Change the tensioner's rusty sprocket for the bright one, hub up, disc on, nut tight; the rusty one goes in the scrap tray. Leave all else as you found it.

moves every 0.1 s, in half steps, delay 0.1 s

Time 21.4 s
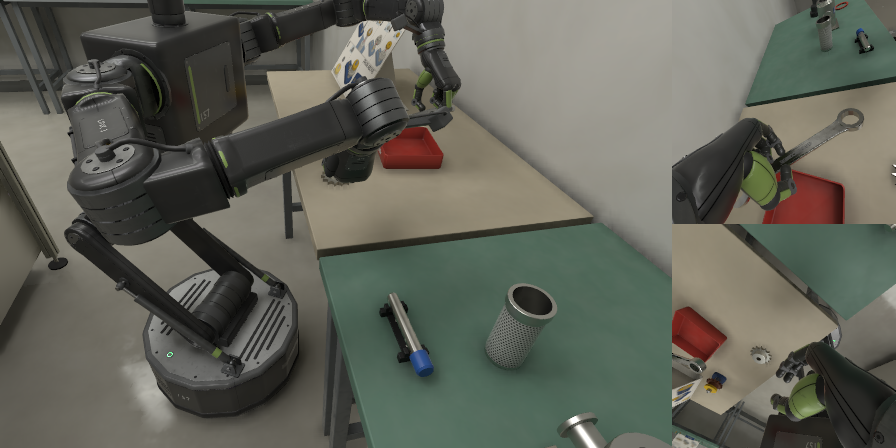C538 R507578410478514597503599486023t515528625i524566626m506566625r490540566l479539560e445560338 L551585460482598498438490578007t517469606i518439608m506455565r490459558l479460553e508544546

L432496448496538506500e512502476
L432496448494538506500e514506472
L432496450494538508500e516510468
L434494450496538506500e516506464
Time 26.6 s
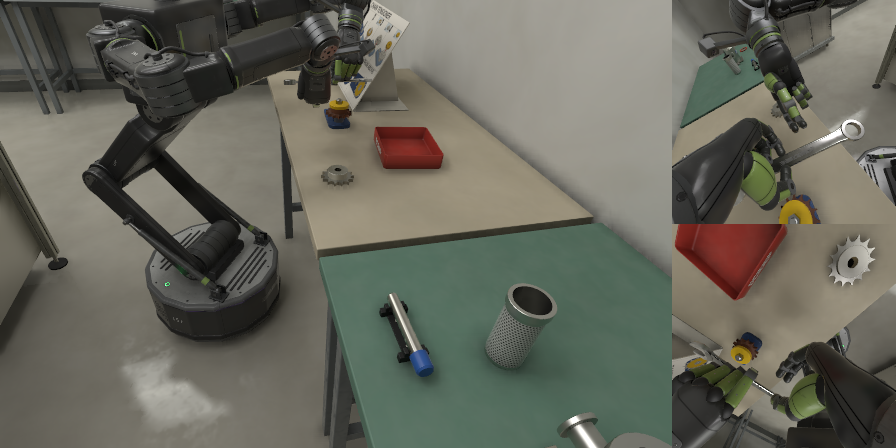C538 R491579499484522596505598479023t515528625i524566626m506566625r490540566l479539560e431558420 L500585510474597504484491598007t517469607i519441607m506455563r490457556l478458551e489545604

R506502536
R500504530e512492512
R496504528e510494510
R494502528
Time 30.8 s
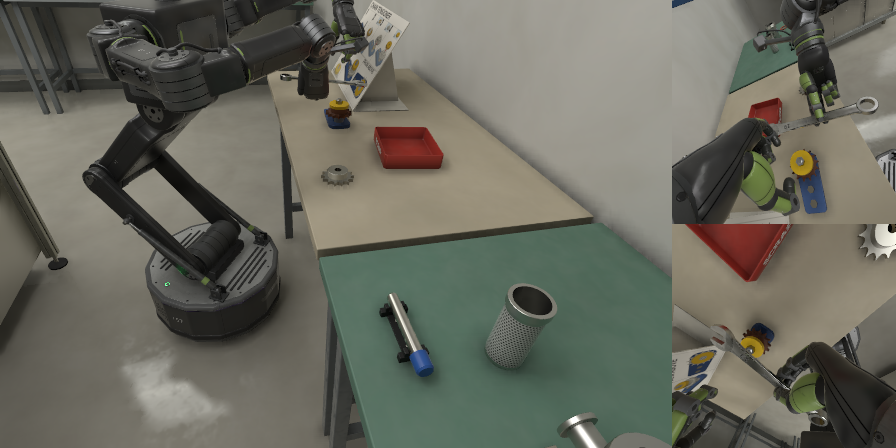C538 R486582513489520597507598481001t515538624i523555626m506554625r490543556l478542551e430559419 L504576539485599499447493585032t515486608i515420609m506456574r490459565l479461559e473543632

R418516538512512492500 L507500594504462488500e444522564
R420516538512510492500 L509500594506462488500e444524558
R426522538512510492500 L509500594506464490500
R438528534510510494500 L509502592504466490500
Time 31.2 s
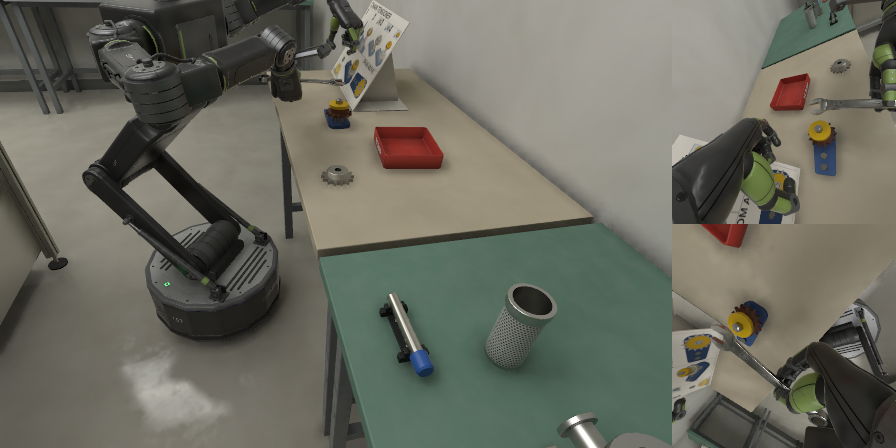C538 R470586521498511599512599489001t515538624i523555626m506554625r490543556l478542551e422562413 L506576560494600498425496566032t515486608i515420609m506456574r490459565l479461559e460548646

R468540522506506496500 L508502578504470490500
R498546510 L504500558504476494500
R506532502 L502498530502486496500
L500498508
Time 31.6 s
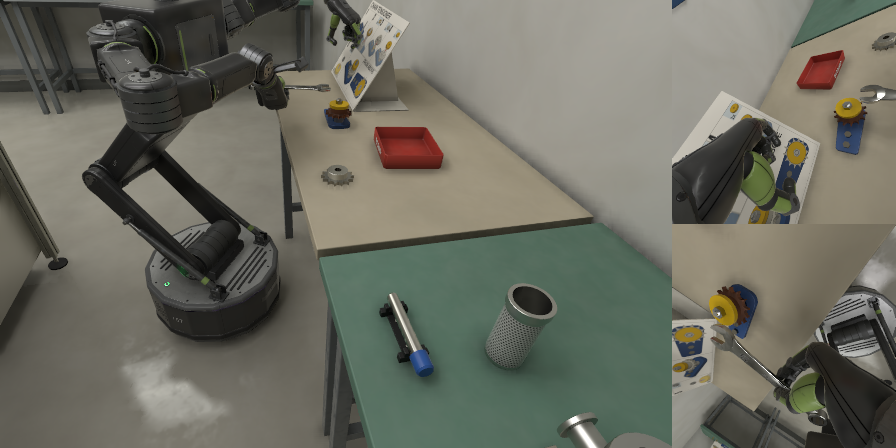C538 R465595526502507600514599493001t515538624i523555626m506554625r490543556l478542551e422566413 L508577575499600499413500549032t515486608i515420609m506456574r490459565l479461559e453553651

L498496500502500500500
R498498498
hold
hold
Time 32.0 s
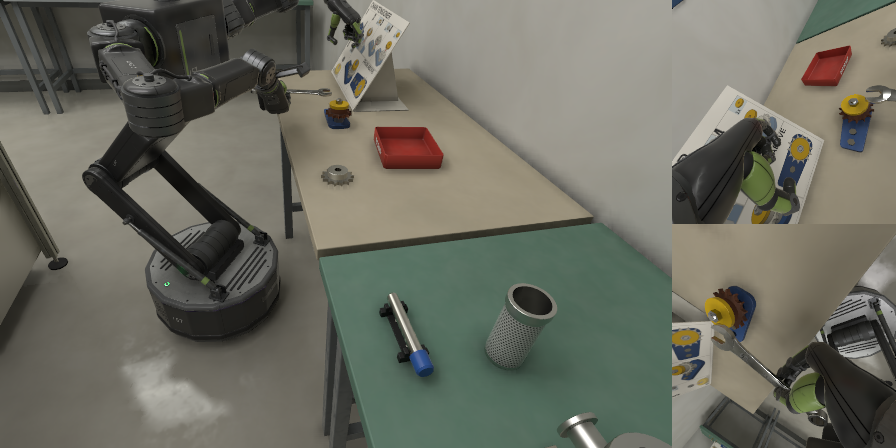C538 R465595526502507600514599492001t515538624i523555626m506554625r490543556l478542551e422566413 L508577576500600500413500549032t515486608i515420609m506456574r490459565l479461559e453553651

hold
hold
hold
R498496498 L496498496
hold
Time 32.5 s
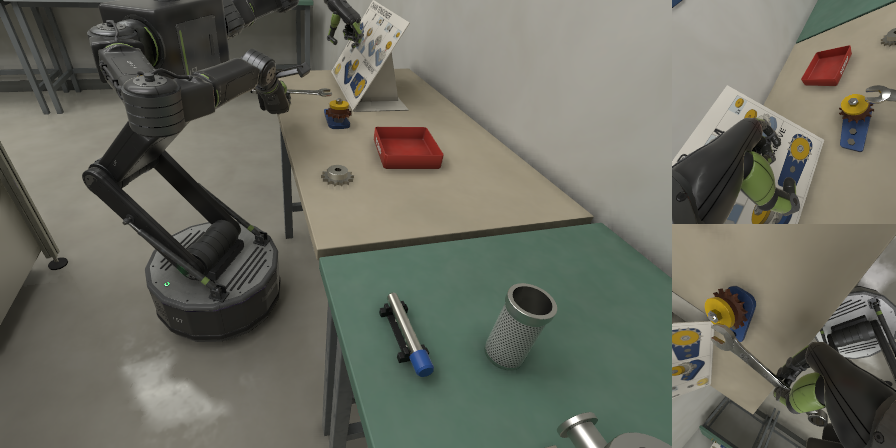C538 R465595526502507600514599492001t515538624i523555626m506554625r490543556l478542551e422566413 L508577576499600500413500549032t515486608i515420609m506456574r490459565l479461559e453553651

R498496496
hold
hold
R502510502498500500500
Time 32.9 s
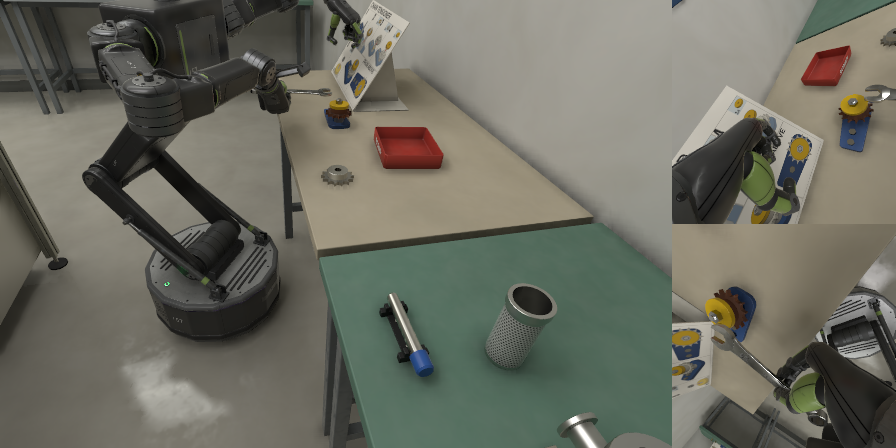C538 R465595525502508600514599492001t515538624i523555626m506554625r490543556l478542551e422566413 L508577576500600500413500549032t515486608i515420609m506456574r490459565l479461559e453553651

R508524504494502502500
R512530506490502502500
R512528506490502500500t500512496i498489496
R506516502
